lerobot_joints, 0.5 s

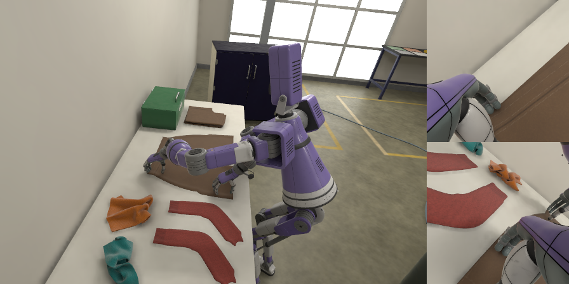R joints 78 -10 -102 112 17 -92 75, 232 225 24, 0 0 -100, 73 69 0, 60, tips 15 9 125, 21 84 125, 4 84 125, -12 85 122. L joints 100 54 -94 83 44 -54 72, 616 337 24, 0 0 -100, -92 -39 0, 60, tips 15 -9 124, 21 -84 125, 4 -84 125, -12 -85 122. Torso joints 417. Base. Camera -266 1133 991, 46 -70 -54, -80 -59 9
{"right_j1.pos": 78.2, "right_j2.pos": -9.7, "right_j3.pos": -101.8, "right_j4.pos": 112.0, "right_j5.pos": 16.6, "right_j6.pos": -92.0, "right_j7.pos": 74.7, "right_grip.pos": 62, "right_thumb_x.pos": 15.0, "right_thumb_y.pos": 9.3, "right_thumb_z.pos": 124.5, "right_index_x.pos": 21.0, "right_index_y.pos": 84.0, "right_index_z.pos": 125.4, "right_middle_x.pos": 4.1, "right_middle_y.pos": 84.4, "right_middle_z.pos": 125.4, "right_ring_x.pos": -12.4, "right_ring_y.pos": 85.0, "right_ring_z.pos": 121.7, "left_j1.pos": 100.0, "left_j2.pos": 53.5, "left_j3.pos": -93.9, "left_j4.pos": 83.2, "left_j5.pos": 44.0, "left_j6.pos": -54.0, "left_j7.pos": 72.4, "left_grip.pos": 62, "left_thumb_x.pos": 14.8, "left_thumb_y.pos": -9.5, "left_thumb_z.pos": 124.5, "left_index_x.pos": 21.0, "left_index_y.pos": -84.4, "left_index_z.pos": 125.4, "left_middle_x.pos": 4.1, "left_middle_y.pos": -84.3, "left_middle_z.pos": 125.4, "left_ring_x.pos": -12.4, "left_ring_y.pos": -85.2, "left_ring_z.pos": 121.6, "t1.pos": 416.8, "forward.pos": 0.0, "left.pos": 0.0, "turn_left.pos": 0.0}

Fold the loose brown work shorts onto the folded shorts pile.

{"right_j1.pos": 77.8, "right_j2.pos": -9.5, "right_j3.pos": -102.4, "right_j4.pos": 111.3, "right_j5.pos": 15.9, "right_j6.pos": -91.0, "right_j7.pos": 74.8, "right_grip.pos": 63, "right_thumb_x.pos": 15.2, "right_thumb_y.pos": 9.0, "right_thumb_z.pos": 124.5, "right_index_x.pos": 20.9, "right_index_y.pos": 84.6, "right_index_z.pos": 125.4, "right_middle_x.pos": 4.1, "right_middle_y.pos": 85.1, "right_middle_z.pos": 125.4, "right_ring_x.pos": -12.4, "right_ring_y.pos": 84.9, "right_ring_z.pos": 121.7, "left_j1.pos": 99.2, "left_j2.pos": 53.1, "left_j3.pos": -93.9, "left_j4.pos": 82.4, "left_j5.pos": 43.5, "left_j6.pos": -53.4, "left_j7.pos": 72.7, "left_grip.pos": 63, "left_thumb_x.pos": 15.3, "left_thumb_y.pos": -8.8, "left_thumb_z.pos": 124.6, "left_index_x.pos": 20.9, "left_index_y.pos": -84.6, "left_index_z.pos": 125.4, "left_middle_x.pos": 4.1, "left_middle_y.pos": -84.9, "left_middle_z.pos": 125.3, "left_ring_x.pos": -12.4, "left_ring_y.pos": -85.0, "left_ring_z.pos": 121.6, "t1.pos": 416.9, "forward.pos": -0.1, "left.pos": -0.1, "turn_left.pos": 0.0}
